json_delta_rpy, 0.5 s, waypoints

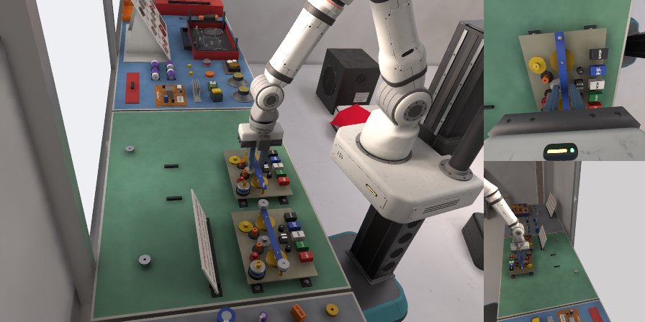R 442 -63 58, -1 0 -100, -98 18 1, 21. Base. Camera 852 659 730, -35 -69 -63, -92 37 10

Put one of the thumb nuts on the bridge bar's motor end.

{"arm": {"position": {"x": 4.0, "y": 1.7, "z": 15.0}, "rotation": {"roll": 0.0, "pitch": -0.1, "yaw": 0.0}}, "base": {"forward": -0.1, "left": 0.0, "turn_left": 0.0}}
